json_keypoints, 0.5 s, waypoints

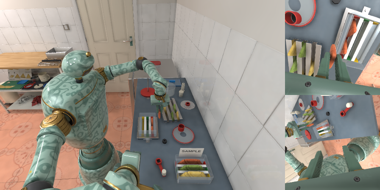R 483 -348 307, -3 71 -71, 0 -71 -71, 46. L 522 98 146, 0 5 -100, -98 -22 -1, 14. Base. Camera 574 -596 790, -18 78 -59, 98 20 -4
{"right": {"points": [486.2, -433.4, 391.2, 483.1, -325.1, 329.9, 483.2, -371.8, 283.1]}, "left": {"points": [521.8, 91.5, 265.7, 505.5, 94.3, 145.7, 538.2, 101.5, 146.1]}, "base": [0.0, 0.0, 0.000]}

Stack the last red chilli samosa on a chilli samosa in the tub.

{"right": {"points": [486.1, -433.6, 391.2, 483.0, -325.3, 330.0, 483.1, -371.9, 283.2]}, "left": {"points": [495.5, -33.6, 252.5, 470.0, 22.1, 148.2, 500.1, 27.4, 148.1]}, "base": [-0.1, 0.0, 0.000]}
